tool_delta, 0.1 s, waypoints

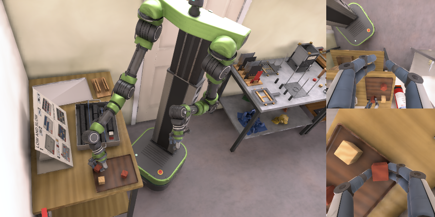R -165 1449 721, -9 99 -15, -87 0 49, 32, tips 0 -26 145, 12 24 146, -12 23 146. L 267 1283 821, 0 100 0, 26 0 -96, 21, tips 0 20 146, 12 -18 146, -12 -19 147. Base. Camera 1484, 12 76 64, 99 -16 0

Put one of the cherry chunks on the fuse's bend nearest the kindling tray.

R504501479500500500484t500512497i500492498m500492498 L500500500500499501499i500500500m500500500 B500500500
